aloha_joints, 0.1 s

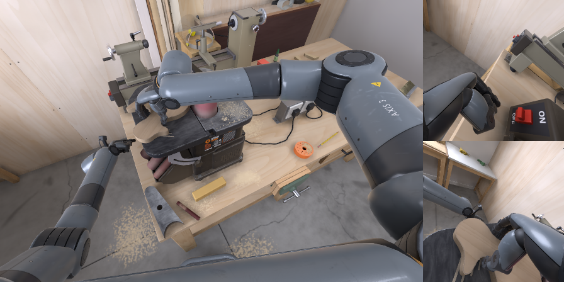R joints 80 33 -83 94 71 -43 23, 569 129 1110, -1 0 -100, 48 88 -1, 48, tips 18 13 124, 26 79 125, 6 77 124, -14 43 56. L joints 19 17 -3 54 50 -25 58, 676 296 849, 51 -75 -43, -59 -67 45, 0, tips 23 -44 81, 24 -48 124, 6 -44 75, -13 -40 67. Torso joints 834. Base. Head -7 54. Camera 120 -6 1579, 58 -7 -81, -12 -99 0
[0.337, 0.290, -0.061, 0.934, 0.878, -0.435, 1.014, 0.00, 0.023, -0.044, 0.081, 0.024, -0.048, 0.124, 0.006, -0.044, 0.075, -0.013, -0.040, 0.067, 1.395, 0.574, -1.450, 1.637, 1.243, -0.751, 0.398, 0.50, 0.018, 0.013, 0.124, 0.026, 0.079, 0.125, 0.006, 0.077, 0.124, -0.014, 0.043, 0.056, 0.834, 0.000, 0.000, 0.000, -0.119, 0.951]

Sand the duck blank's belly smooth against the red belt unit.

[0.340, 0.289, -0.061, 0.929, 0.874, -0.434, 1.016, 0.00, 0.023, -0.045, 0.081, 0.023, -0.047, 0.123, 0.006, -0.044, 0.075, -0.013, -0.040, 0.067, 1.392, 0.574, -1.450, 1.632, 1.218, -0.756, 0.439, 0.35, 0.022, 0.054, 0.112, 0.025, 0.059, 0.121, 0.006, 0.052, 0.115, -0.013, 0.043, 0.056, 0.835, 0.000, 0.000, 0.000, -0.118, 0.950]
